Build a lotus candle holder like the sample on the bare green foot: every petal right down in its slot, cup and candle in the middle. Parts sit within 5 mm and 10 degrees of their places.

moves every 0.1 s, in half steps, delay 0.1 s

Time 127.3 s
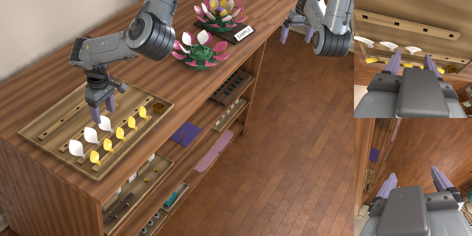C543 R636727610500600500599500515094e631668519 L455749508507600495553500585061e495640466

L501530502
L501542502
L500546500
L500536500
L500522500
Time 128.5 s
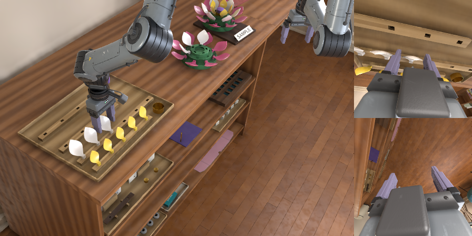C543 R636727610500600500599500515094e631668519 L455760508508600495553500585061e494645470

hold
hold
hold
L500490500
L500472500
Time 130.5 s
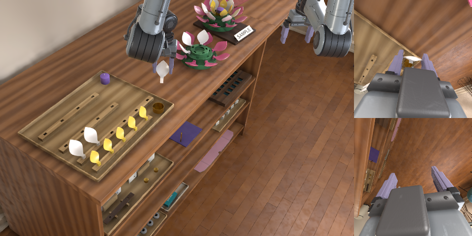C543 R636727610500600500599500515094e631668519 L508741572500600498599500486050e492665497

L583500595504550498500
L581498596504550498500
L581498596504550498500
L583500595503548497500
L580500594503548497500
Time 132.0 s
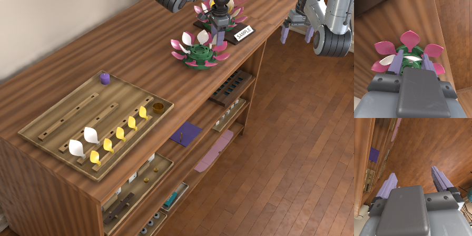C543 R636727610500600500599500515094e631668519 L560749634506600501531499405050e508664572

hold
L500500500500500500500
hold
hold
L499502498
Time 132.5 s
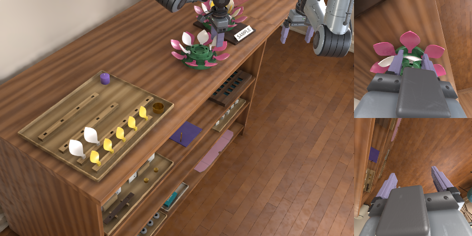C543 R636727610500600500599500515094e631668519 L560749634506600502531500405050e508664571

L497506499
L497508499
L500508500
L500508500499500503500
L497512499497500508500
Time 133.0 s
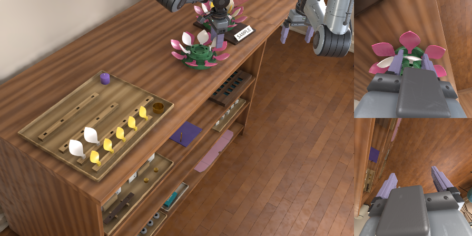C543 R636727610500600500599500515094e631668519 L560751634505600501531500405050e508664572

L497516499497500508500
L500514500500500504500
L500510500
L500506500
hold
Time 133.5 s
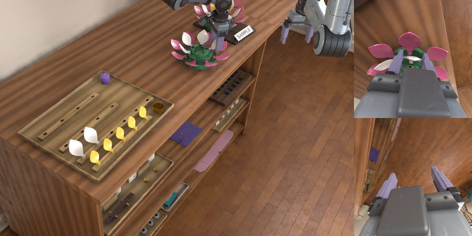C543 R636727610500600500599500515094e631668519 L560754634501600500531500405050e510663574

L500502500
hold
hold
L500500500500500500511
hold
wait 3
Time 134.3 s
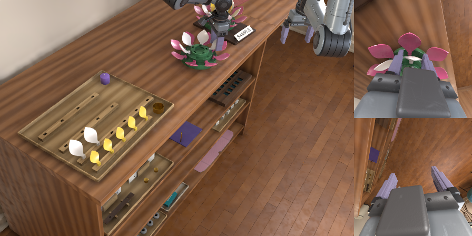C543 R636727610500600500599500515094e631668519 L560754634501600500531500405058e510663574

hold
L500498500
L500482500
L498464494498498501500
L477454471498488501500
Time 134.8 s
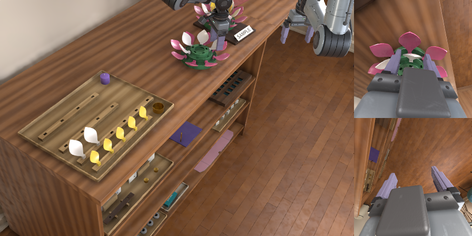C543 R636727610500600500599500515094e631668519 L560750633501600500532499405061e510664573

L455456445501474502500
L433472422499464503500
L424490410499458503500
L420500406499456503500
L419502404496456502500
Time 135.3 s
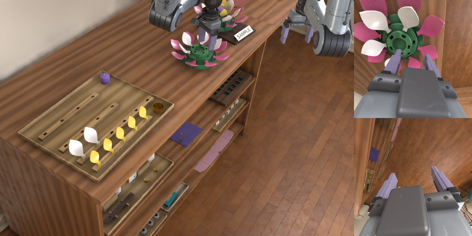C543 R636727610500600500599500515094e631668519 L543744613500600500561500421061e502673544

L421504405496456502500
L421504405499456503500
L421504403499456503500
L421506405496456502500e459476400
L422506407498456501500e454468406
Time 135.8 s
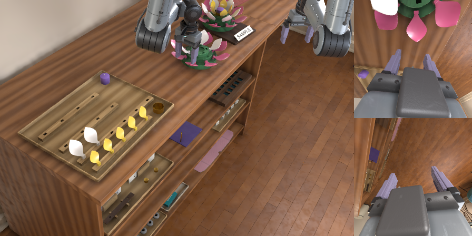C543 R636727609500600500599500515094e631668519 L521744586499600497588500453061e493670514

L422504407498458501500e452460405
L421504405498458501500
L424504406498456501500
L425504408498456501500
L424504406498458501500
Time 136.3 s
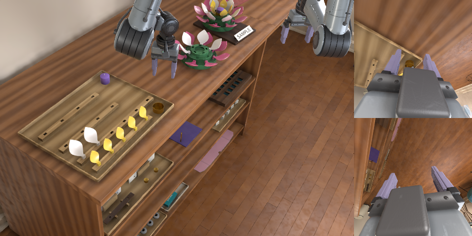C543 R636727610500600500599500515094e631668519 L500745560500600496600500493061e481656488

L422504407498458501500
L423504409498458501500
L424504406497458499500
L424504406497456499500
L424502406498456501500
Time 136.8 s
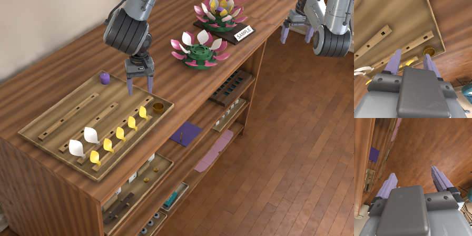C543 R636727610500600500599500515094e631668519 L479746534503600494594499534061e480639470

L424502406498458501500
L422500407497458499500
L423500409497456499500e533482475
L424500410498456501500e564512486
L428504411498458501500e572536500
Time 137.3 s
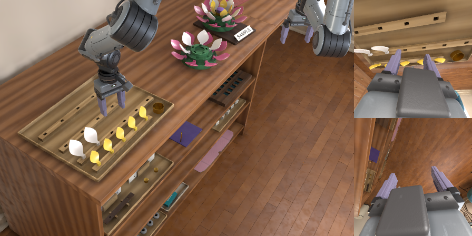C543 R636727610500600500599500515094e631668519 L458746508506600494572500569061e489633462

L437504422499464498500e553540513
L450504436499470498500e523528514
L464508456498480501500
L478510474498488501500
L489506489
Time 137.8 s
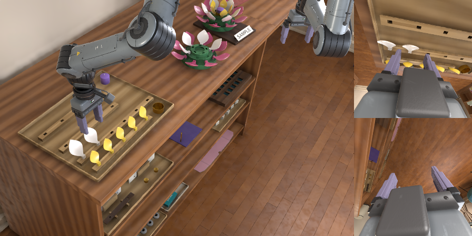C543 R636727609500600500599500515094e631668519 L446748493508600495553500585061e495639465

hold
hold
hold
L500514500
L500530500
L501542502
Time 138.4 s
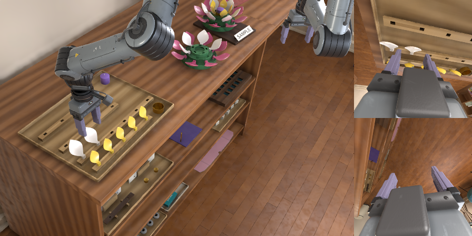C543 R636727610500600500599500515094e631668519 L445751492508600495553500585061e494640466

L500546500
L498536501
L500522500
L500510500
hold
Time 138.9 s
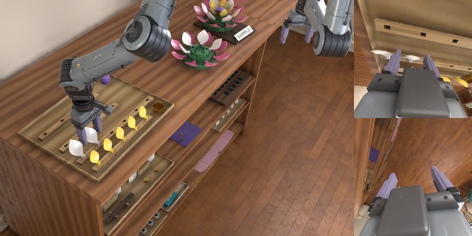C543 R636727610500600500599500515094e631668519 L445760493508600495553500585061e493644469

hold
L500500500500500500480
hold
hold
hold
hold
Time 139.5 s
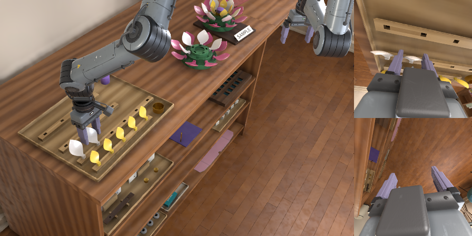C543 R636727610500600500599500515094e631668519 L445760493508600495553500585050e493644469

hold
L500498500
L500482500
L504462505500498500500
L522446528500486500500
L546442559501472502500
L564454580501464502500
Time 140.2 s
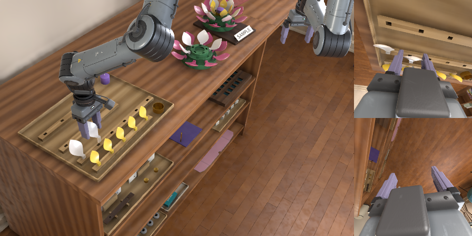C543 R636727609500600500599500515094e631668519 L448751497507600496546501589050e499642466

L573470591501458502500
L577480598502454504500
L578484600502454504500
L578488600501454502500
L577490598501454502500
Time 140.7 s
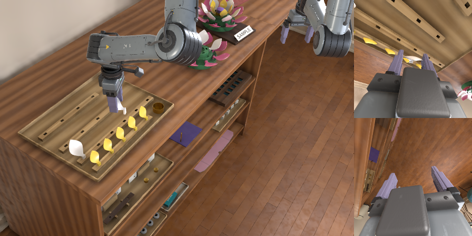C543 R636727610500600500599500515094e631668519 L469743522505600499507501600050e518651474

L577492598502454504500
L577494598500456504500e550510527
L577496598500456504500e518500508
L575496597500454504500e486500497
L577496596500454504500e449510497
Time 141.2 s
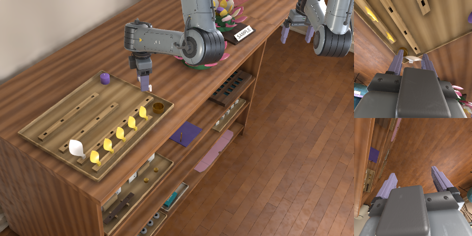C543 R636727610500600500599500515094e631668519 L490742550502600500464501593050e528654480

L577498596499456503500e421522509
L579498595499454503500e411536535
L579498595499454503500
L580500594499454503500
L579502595499454503500
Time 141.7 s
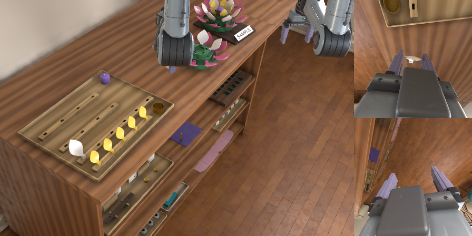C543 R636727610500600500599500515094e631668519 L511741576499600499427500569050e505664492

L579502597496454502500
L579504595496456502500
L573508587498460501500e530528613
L562512576498464501500e545518603
L551520559498472501500e550510579
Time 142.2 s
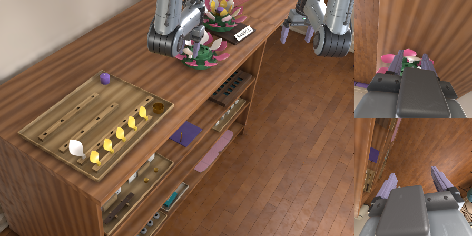C543 R636727610500600500599500515094e631668519 L531743602499600495406500533050e509673523

L536526544500480500500e549504555
L520526522500490500500e540500529
L507522506500496500500
L498512501
hold
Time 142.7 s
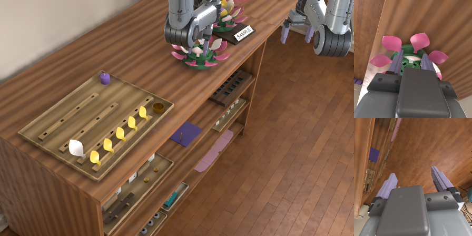C543 R636727610500600500599500515094e631668519 L538749610499600494402500520050e517674531

L500500500
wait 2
L500504500
L501508502
L503508501
L501508502
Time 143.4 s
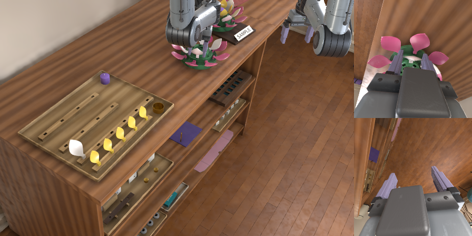C543 R636727610500600500599500515094e631668519 L538750610499600494402500521050e518674531

L498510501504500500500
L499514498508500499500
L500514500508500499500
L502516504506500500500
L503514507
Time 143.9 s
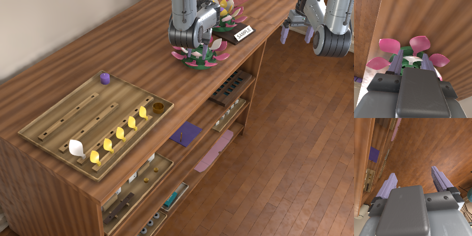C543 R636727609500600500599500515094e631668519 L538753609500600498402500521050e521673528

L504512509
hold
hold
hold
L501498508502500499500
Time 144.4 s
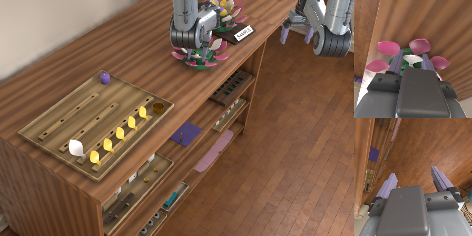C543 R636728609500600500599500515094e631668519 L538754608500600498402500521050e521673528

L501490502500500500500
L502490499494500500500
L501494497488500503500
L501492502478500505500
L500488504472500505500
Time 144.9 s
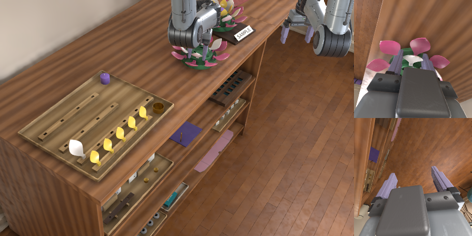C543 R636727609500600500599500515094e631668519 L538752608498600492402500521050e518674534

L498488505472500505500
L499490503476500504500
L501494502484500502500
L501496502490500502500
hold
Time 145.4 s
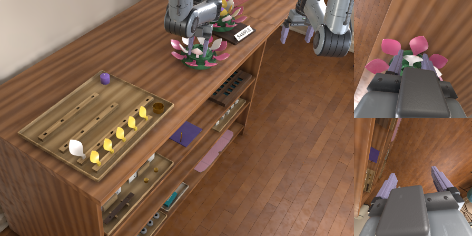C543 R636727610500600500599500515094e631668519 L538750609494595471402501521050e516673546

hold
hold
L501504502
L501508502
L501508502
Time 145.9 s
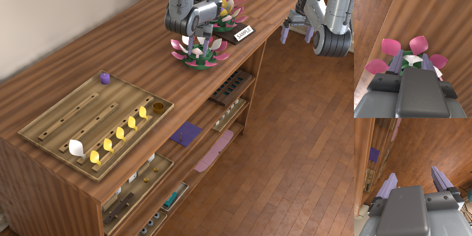C543 R636727610500600500599500515094e631668519 L538751609494595470402501521050e517673546

L501508502502500499500
L500510500506500498500
L500514500507500497500
L499516498506500500500
L500512500504500500500
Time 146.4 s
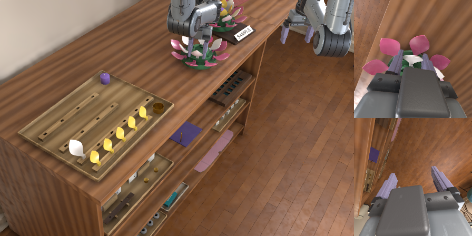C543 R636727610500600500599500515094e631668519 L538753609495596474402501521050e519673544

L500510500504500498500
L500508500
hold
hold
L500502500500500500511
hold
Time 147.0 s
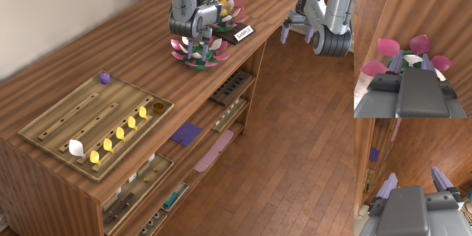C543 R636727610500600500599500515094e631668519 L538755609496597475402501521050e520673543

hold
hold
hold
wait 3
Le491502495
L500498500
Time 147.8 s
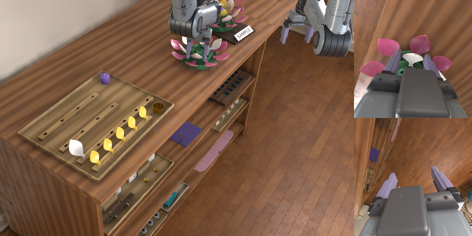C543 R636727610500600500599500515094e631668519 L538755609496597475402501521061e519673543

L499484498
L500464500
L486444486500508500500
L468428466502516499500e429506454
L448442437504526498500e418502424
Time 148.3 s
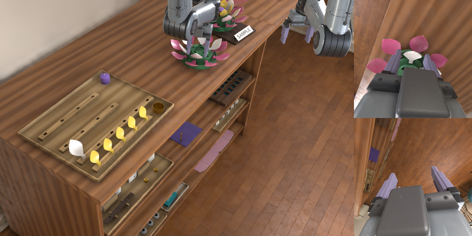C543 R636727610500600500599500515094e631668519 L536745607495597476403501525061e509674537

L432472414506534498500
L425494403506540498500
L423504404506542498500
L421512405505540496500
L423516404505540496500
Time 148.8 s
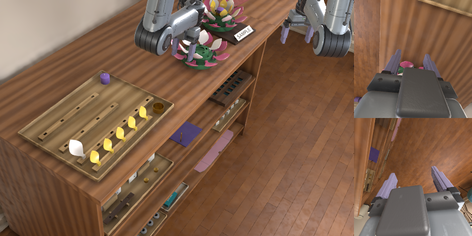C543 R636727610500600500599500515094e631668519 L517740583490598484417501556061e493669506

L424516406505540496500
L425516408505540496500
L425514408505540496500e589440391
L424510406505540496500e618440414
L424506406504540494500e630450448
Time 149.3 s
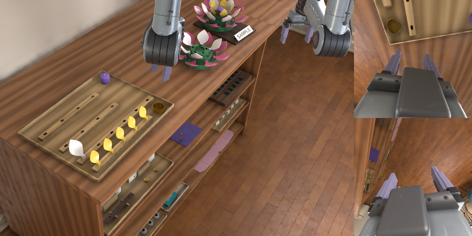C543 R636727609500600500599500515094e631668519 L496744557491599493444501583061e513653477

L423504404504540494500e621466484
L423500404504540494500e573480498
L428500404502538495500e510490492
L427500403501538493500e472494484
L427502403501540491500e456494484
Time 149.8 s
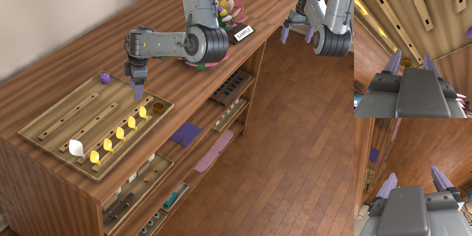C543 R636727610500600500599500515094e631669519 L476745531495600499479500598061e527648473

L428502404499540492500
L426502405499540492500
L425502403499540492500
L425502403499540492500
L425504403499540492500e436482488
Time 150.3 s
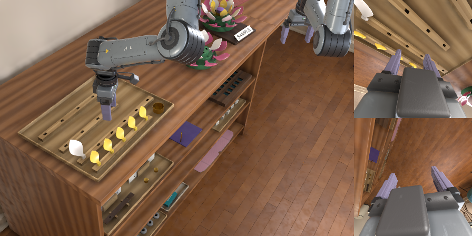C543 R636727609500600500599500515094e631668519 L455745504502600499518501598061e507641465

L425504403498540494500e440488497
L436506414498536494500e438482496
L443506426498530494500
L458510446497522497500
L475512467497512499500
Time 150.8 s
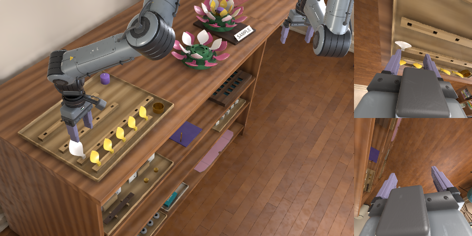C543 R636727609500600500599500515094e631668519 L438747480508600496549500587061e491637465

L491510484500506500500
hold
L500500500498500501500
hold
L500502500
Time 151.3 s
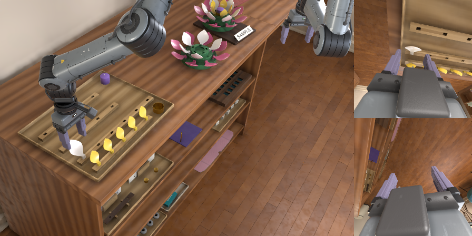C543 R636727610500600500599500515094e631668519 L436748477507600495553500585061e489637465

L500512500
L501524502
L501538502
L500546500
L500540500
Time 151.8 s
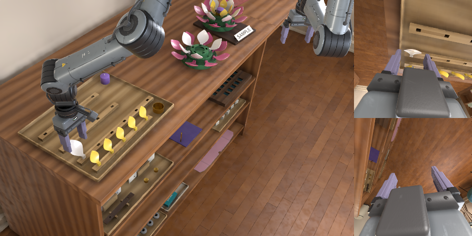C543 R636727610500600500599500515094e631668519 L436755477508600495553500585061e488641468

L500526500
L500514500
hold
hold
L500500500500498500480
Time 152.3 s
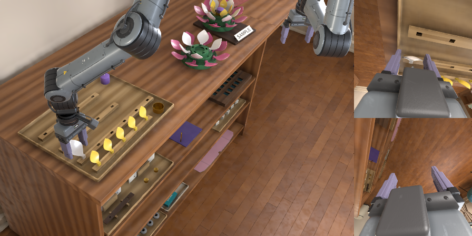C543 R636727610500600500599500515094e631668519 L436760478507600495553500585061e486643470

hold
hold
hold
L500498500
L500486500
